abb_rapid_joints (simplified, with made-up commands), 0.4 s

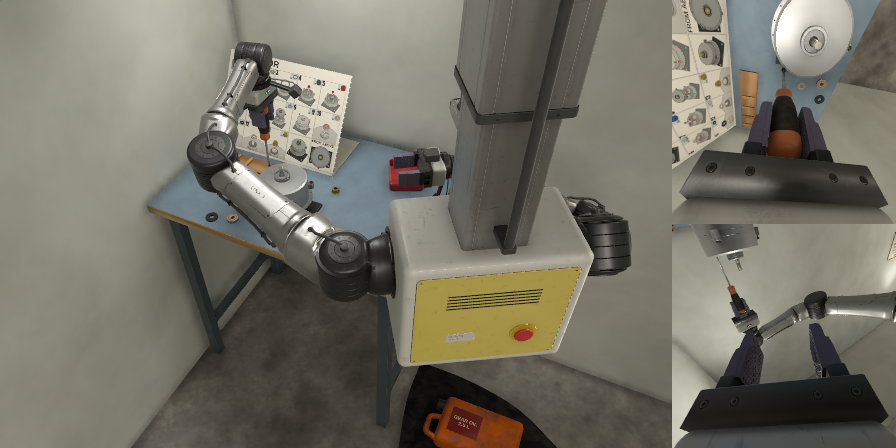R joints 47 27 -56 111 110 -33 -48, 452 63 1008, -3 100 0, -100 -3 0, 56. L joints 99 46 -87 66 92 -102 79, 629 399 1072, 0 0 -100, -86 51 0, 29. Torso joints 272. Base. Camera -668 272 1922, 72 -3 -69, -8 -100 -4
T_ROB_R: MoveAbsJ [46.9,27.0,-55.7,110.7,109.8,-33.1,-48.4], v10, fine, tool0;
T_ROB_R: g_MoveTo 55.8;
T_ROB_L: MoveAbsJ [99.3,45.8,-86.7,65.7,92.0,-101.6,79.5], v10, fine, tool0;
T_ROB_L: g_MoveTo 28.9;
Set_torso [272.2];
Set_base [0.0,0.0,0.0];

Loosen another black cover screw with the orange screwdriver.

T_ROB_L: MoveAbsJ [99.3,46.2,-86.6,65.8,92.1,-101.8,22.6], v10, fine, tool0;
T_ROB_L: g_MoveTo 23.0;
Set_base [-0.1,0.0,0.0];
